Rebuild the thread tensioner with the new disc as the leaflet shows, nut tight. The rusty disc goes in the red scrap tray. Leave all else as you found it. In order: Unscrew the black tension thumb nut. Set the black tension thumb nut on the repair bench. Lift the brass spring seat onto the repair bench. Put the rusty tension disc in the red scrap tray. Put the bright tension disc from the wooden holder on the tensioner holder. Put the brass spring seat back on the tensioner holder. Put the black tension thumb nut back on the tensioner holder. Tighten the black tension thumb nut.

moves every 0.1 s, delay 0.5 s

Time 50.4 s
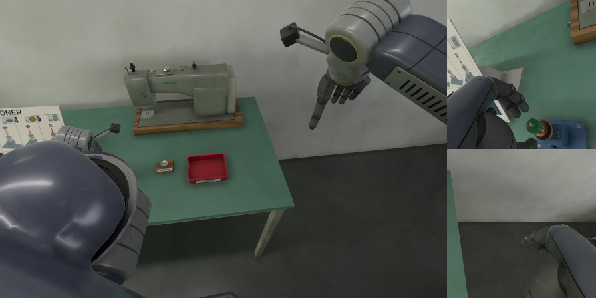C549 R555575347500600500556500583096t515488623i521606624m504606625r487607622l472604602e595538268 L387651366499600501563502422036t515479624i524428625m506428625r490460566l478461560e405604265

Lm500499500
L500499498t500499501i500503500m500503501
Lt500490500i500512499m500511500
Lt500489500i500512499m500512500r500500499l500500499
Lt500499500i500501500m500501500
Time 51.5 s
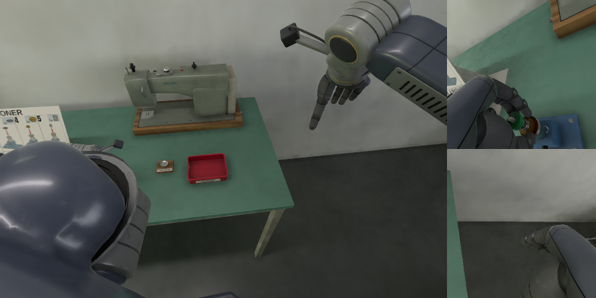C549 R555575347500600500556500583096t515488623i521606624m504606625r487607622l472604602e595539269 L386662367499600503553503416019t515471625i524437626m506436626r490460566l479461560e408608264

Lt501490497i499506498m500507497r500499498l500500498
L501499498t501489497i499506498m499508497r500499498l500499498
L501491498t501488497i499507498m499509497r500499498l500499498
L501482498t501487496r500499498l500499498
L500475498500501500500t502486496i498508498m500510496r500499498l500499498
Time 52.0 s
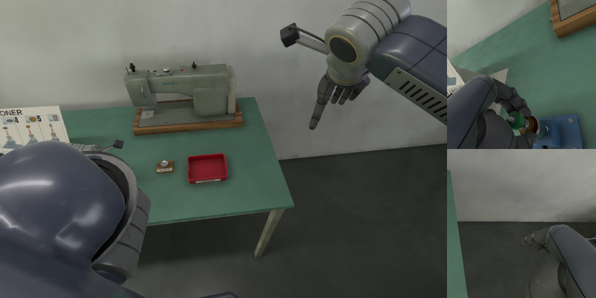C549 R555575347500600500556500583096t515488623i521606624m504606625r487607622l472604602e595539269 L386662367499600503553503416018t515469624i524437625m506436625r490460562l479460556e408608264

L500473498t502485495i498509497r500499498
L500475499
L500478499e498498503
L500486499r499499499l500500499
hold
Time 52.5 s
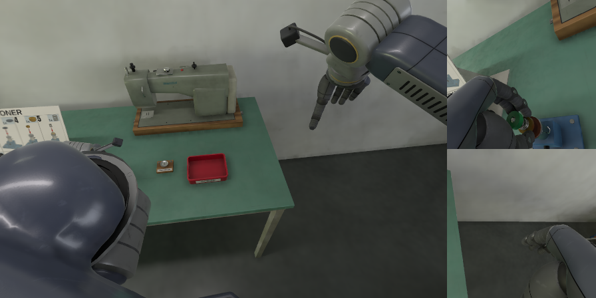C549 R555575347500600500556500583096t515488623i521606624m504606625r487607622l472604602e595539268 L387659366499600503553503416016t515468624i524438625m506437625r490459559l478459553e407607263

hold
hold
L498499489
L495499477
L492498467
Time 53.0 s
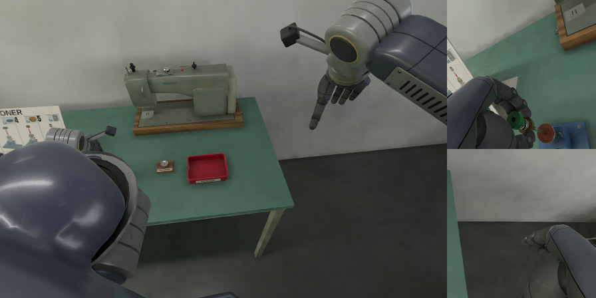C549 R555575347500600500556500583096t515488623i521606624m504606625r487607622l472604602e595539269 L387648366499600503553503415016t516469624i524438625m506438625r490458557l478458552e405604264

L491500461
L490510461
L492522467t500485495i499509498m500507497
L495534479
L498542490
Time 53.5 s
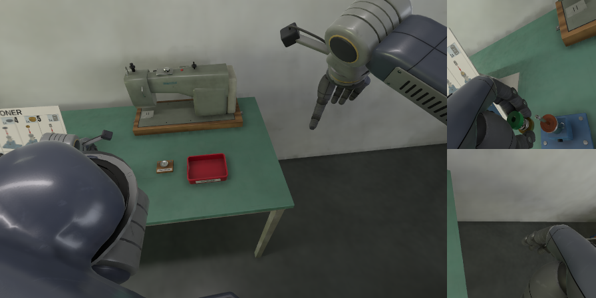C549 R555575347500600500556500583096t515488623i521606624m504606625r487607622l472604602e595538268 L385648360499600503553503415016t516469624i524438625m506438625r490457556l478458551e406604259

L499546497
L500545499
L501538498
L501529498
L500519498
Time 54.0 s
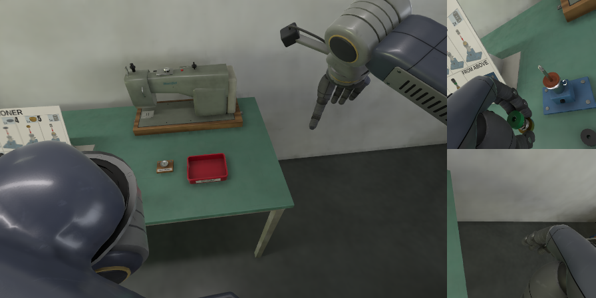C549 R555575347500600500556500583096t515488623i521606624m504606625r487607622l472604602e595539269 L381659345499600503553503415016t515469624i524438625m506438625r490457556l478458551e414608245

L500512498t501488497i498506498m500506498
L500505499t500496499i499502499m500502499
L501501499t500501500i500499500m500499500
Lt500502500i501498500m500498500
Lt500503500i500497500m500497500
